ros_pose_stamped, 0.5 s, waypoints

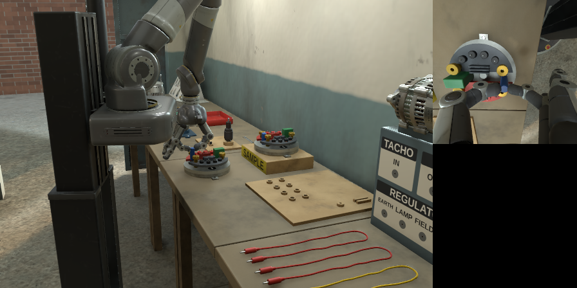R 199 349 889, 0 0 -100, -96 -28 0, 11, tips 0 -19 157, 30 103 173, 0 15 160, -30 95 176. Base. Camera 256 -1108 1353, 2 96 -29, 100 -3 -1
pose: {position: {x: 0.1993, y: 0.3489, z: 0.8889}, orientation: {x: 0.799, y: -0.602, z: -0.001, w: 0.001}}
gripper: {position: 0.0107}
thumb: {thumb_x: 0.0000, thumb_y: -0.0190, thumb_z: 0.1572}
index: {index_x: 0.0303, index_y: 0.1029, index_z: 0.1734}
middle: {middle_x: 0.0000, middle_y: 0.0149, middle_z: 0.1597}
ring: {ring_x: -0.0303, ring_y: 0.0954, ring_z: 0.1758}
base: {forward: 0.0000, left: 0.0000, turn_left: 0.000}

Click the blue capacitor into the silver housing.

pose: {position: {x: 0.2005, y: 0.3477, z: 0.8838}, orientation: {x: 0.799, y: -0.602, z: -0.001, w: 0.001}}
gripper: {position: 0.0000}
thumb: {thumb_x: 0.0000, thumb_y: -0.0031, thumb_z: 0.1485}
index: {index_x: 0.0303, index_y: 0.1085, index_z: 0.1695}
middle: {middle_x: 0.0000, middle_y: -0.0111, middle_z: 0.1426}
ring: {ring_x: -0.0303, ring_y: 0.0953, ring_z: 0.1759}
base: {forward: 0.0002, left: 0.0000, turn_left: 0.000}
